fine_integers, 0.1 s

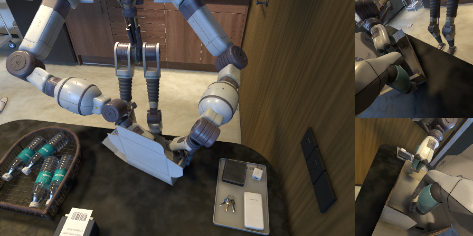R 597 166 27, 9 13 -99, 55 82 16, 5, tips 22 39 154, 24 75 155, 9 54 92. L 628 324 39, 7 14 -99, 36 92 15, 0, tips 21 -45 154, 24 -74 153, 9 -57 76. Base. Camera 1261 335 910, -72 -5 -70, -7 100 0
59701,16553,2745,8900,29529,2409,494,2180,3923,15370,2368,7518,15499,867,5397,9244,62837,32355,3931,5714,30382,2279,27,2112,-4510,15408,2412,-7443,15259,887,-5710,7580,0,0,0

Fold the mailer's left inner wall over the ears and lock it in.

59800,16553,1398,8978,29505,2501,638,2160,3829,15378,2356,7511,15498,867,5395,9222,62389,32501,1974,5667,30718,2019,26,2235,-5826,14944,2372,-7421,15205,878,-5612,7896,15,-8,-5
